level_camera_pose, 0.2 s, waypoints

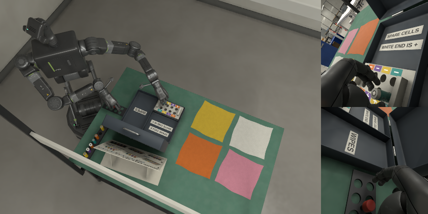R -359 1713 866, 0 100 0, 71 1 -71, 86, tips 15 -5 124, 24 95 126, 6 98 125, -10 41 66, -22 39 60. L -1 1688 886, 22 98 -2, -42 11 90, 31, tips 15 -24 125, 24 -70 126, 6 -69 125, -10 -40 66, -21 -39 60. Base. Camera 2564, -1 90 45, 100 1 0
R410928467500600500571501429086t500500500i500500500m500500500r500500500l500500500 L500922472522598498458511590031t500500500i500500500m500500500r500500500l500500500 B500500500

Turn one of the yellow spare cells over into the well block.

R406916463500600500571500429052t500520500i500483500m500481500l500500501 L500922471522598498458511590031t499499500i500499500r500500499
